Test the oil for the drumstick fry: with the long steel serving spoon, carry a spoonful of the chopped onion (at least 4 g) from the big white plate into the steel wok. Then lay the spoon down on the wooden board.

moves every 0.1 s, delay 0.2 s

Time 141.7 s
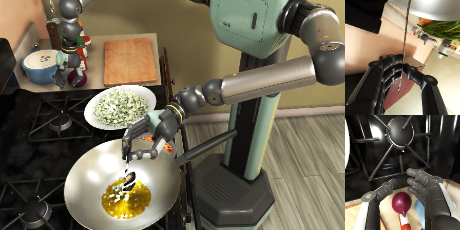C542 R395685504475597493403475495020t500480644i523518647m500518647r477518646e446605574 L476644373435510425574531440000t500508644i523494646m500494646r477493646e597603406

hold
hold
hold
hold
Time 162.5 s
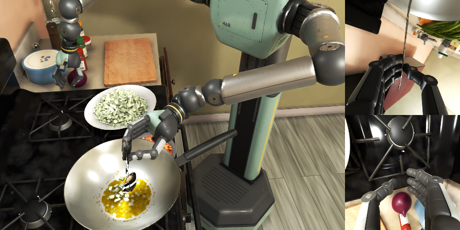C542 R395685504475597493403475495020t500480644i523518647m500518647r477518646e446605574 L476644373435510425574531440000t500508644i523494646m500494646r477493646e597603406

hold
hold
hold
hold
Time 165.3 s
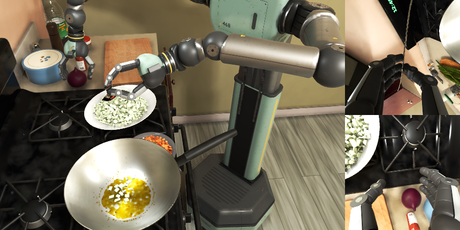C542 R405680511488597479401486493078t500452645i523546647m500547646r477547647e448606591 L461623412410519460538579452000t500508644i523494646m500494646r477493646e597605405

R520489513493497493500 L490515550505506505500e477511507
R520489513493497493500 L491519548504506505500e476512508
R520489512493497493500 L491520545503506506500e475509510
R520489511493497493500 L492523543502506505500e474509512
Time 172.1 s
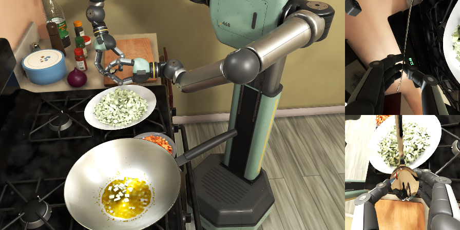C542 R438681520526580446404516477049t500467644i523530646m500534646r477530646e462615622 L444660485401497490501591458000t500508644i523495646m500494646r477493646e551622434

hold
hold
Lt500476486i500514492m500515492
hold
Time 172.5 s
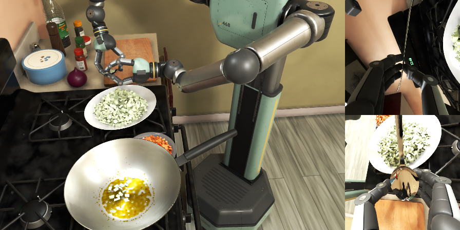C542 R438681520526580446404516477049t500467644i523530646m500534646r477530646e462615622 L444660485401497490501591458000t500508644i523495646m500494646r477493646e551622434

hold
hold
hold
hold
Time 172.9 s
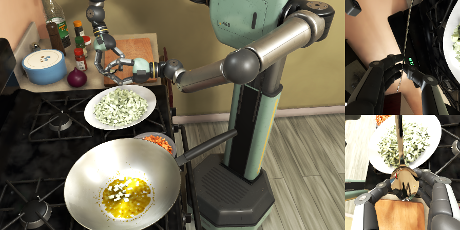C542 R438681520526580446404516477049t500467644i523530646m500534646r477530646e462615622 L444660485401497490501591458000t500508644i523495646m500494646r477493646e551622434

hold
hold
hold
hold
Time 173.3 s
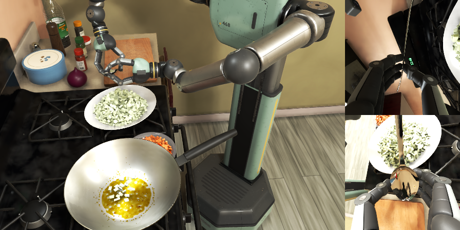C542 R438681520526580446404516477049t500467644i523530646m500534646r477530646e462615622 L444660485401497490501591458000t500508644i523495646m500494646r477493646e551622434

hold
hold
hold
hold
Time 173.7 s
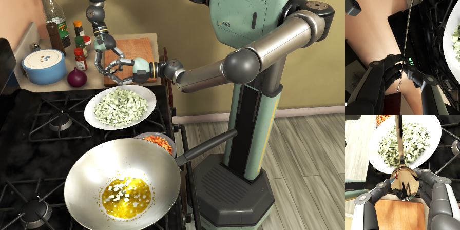C542 R438681520526580446404516477049t500467644i523530646m500534646r477530646e462615622 L444660485401497490501591458000t500508644i523495646m500494646r477493646e551622434

hold
hold
hold
hold
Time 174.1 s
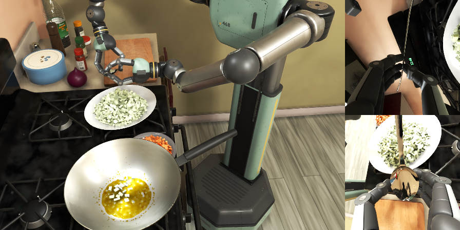C542 R438681520526580446404516477049t500467644i523530646m500534646r477530646e462615622 L444660485401497490501591458000t500508644i523495646m500494646r477493646e551622434

hold
Lt500486493i500508496m500509496r500509496
Lt500499500i500501500m500501500r500501500
Lt500501500i500499500m500499500r500499500
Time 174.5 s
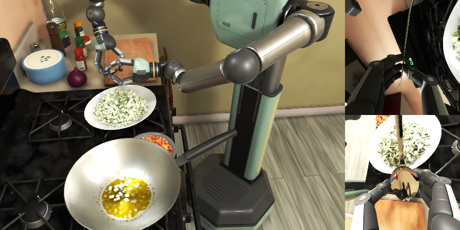C542 R438681520526580446404516477049t500467644i523530646m500534646r477530646e462615622 L444660485401497490501591458000t500508644i523495646m500494646r477493646e551622434

hold
Lt500500499i500499499m500499499r500499499
Lt500501499
Lt500504500i500496500m500496500r500496500
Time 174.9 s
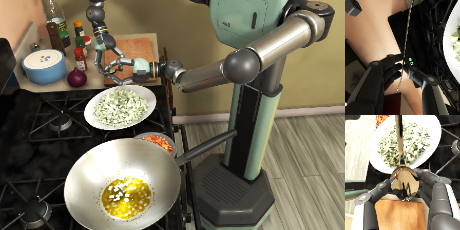C542 R438681520526580446404516477049t500467644i523530646m500534646r477530646e462615622 L444660485400497491501591458000t500510644i523493646m500492646r477491646e551622433

Lt500510500i500491500m500491500r500491500
Lt500512501i500489501m500489501r500490501
Lt500508501i500491501
hold
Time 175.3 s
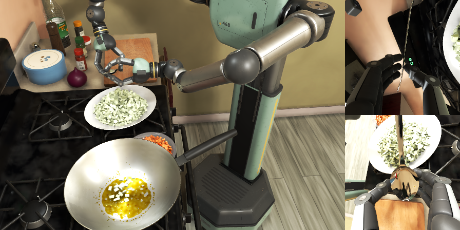C542 R438681520526580446404516477049t500467644i523530646m500534646r477530646e462615622 L444660485400497491501591458007t500514644i523489646m500489646r477488646e551622433

Li500497500
hold
Lm500499500
hold
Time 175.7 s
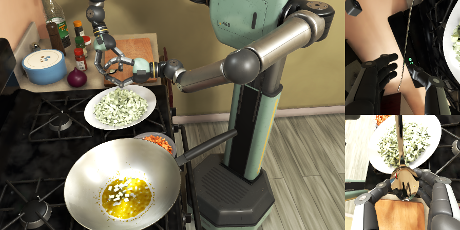C542 R438681520526580446404516477049t500467644i523530646m500534646r477530646e462615622 L444660485400497491501591458023t500521645i523481647m500481647r477481647e551622433

hold
hold
hold
hold
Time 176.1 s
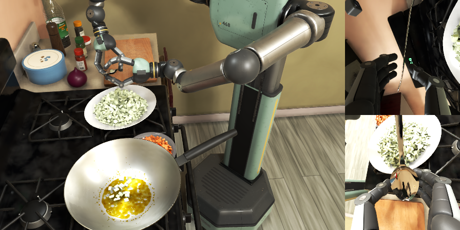C542 R438681520526580446404516477049t500467644i523530646m500534646r477530646e462615622 L444660485400497491501591458024t500521645i523480647m500480647r477481647e551622433

hold
hold
hold
hold
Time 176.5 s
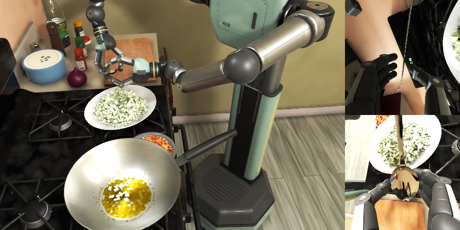C542 R438681520526580446404516477049t500467644i523530646m500534646r477530646e462615622 L444660485400497491501591458024t500521645i523480647m500480647r477481647e551622433

hold
hold
hold
hold
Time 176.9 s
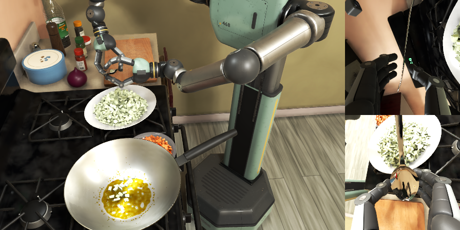C542 R438681520526580446404516477049t500467644i523530646m500534646r477530646e462615622 L444660485400497491501591458024t500521645i523480647m500480647r477481647e551622433

hold
hold
hold
hold
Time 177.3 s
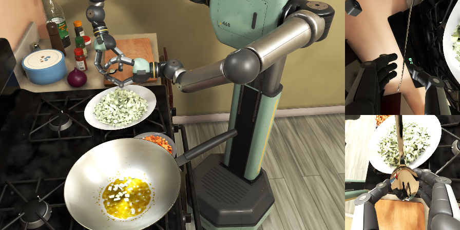C542 R438681520526580446404516477049t500467644i523530646m500534646r477530646e462615622 L444660485400497491501591458024t500521645i523480647m500480647r477481647e551622433

hold
hold
hold
hold
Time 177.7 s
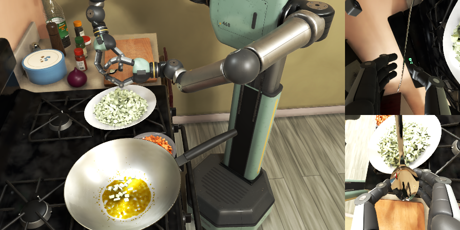C542 R438681520526580446404516477049t500467644i523530646m500534646r477530646e462615622 L444660485400497491501591458024t500521645i523480647m500480647r477481647e551622433

hold
hold
hold
hold
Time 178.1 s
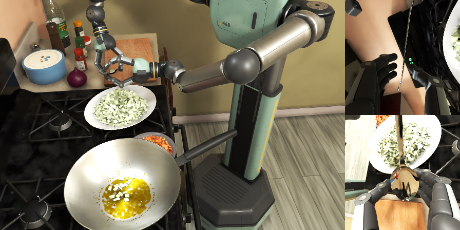C542 R438681520526580446404516477049t500467644i523530646m500534646r477530646e462615622 L444660485400497491501591458024t500521645i523480647m500480647r477481647e551622433

hold
hold
hold
hold
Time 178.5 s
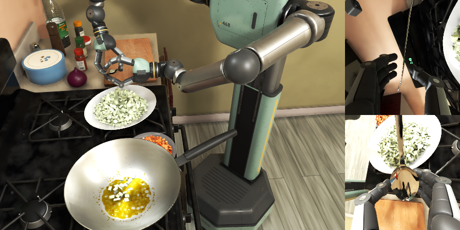C542 R438681520526580446404516477049t500467644i523530646m500534646r477530646e462615622 L444660485400497491501591458024t500521645i523480647m500480647r477481647e551622433

hold
hold
hold
hold
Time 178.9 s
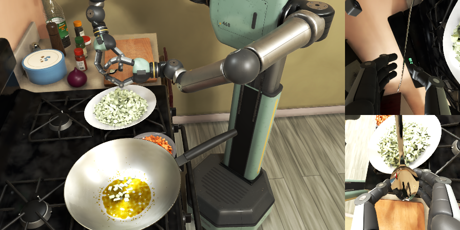C542 R438681520526580446404516477049t500467644i523530646m500534646r477530646e462615622 L444660485400497491501591458024t500521645i523480647m500480647r477481647e551622433

hold
hold
hold
hold
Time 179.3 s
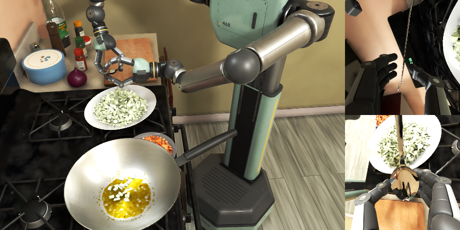C542 R438681520526580446404516477049t500467644i523530646m500534646r477530646e462615622 L444660485400497491501591458024t500521645i523480647m500480647r477481647e551622433

hold
hold
hold
hold
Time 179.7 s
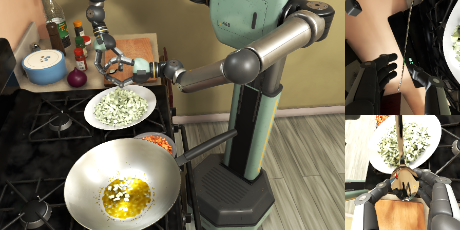C542 R438681520526580446404516477049t500467644i523530646m500534646r477530646e462615622 L444660485400497491501591458024t500521645i523480647m500480647r477481647e551622433

hold
hold
hold
hold
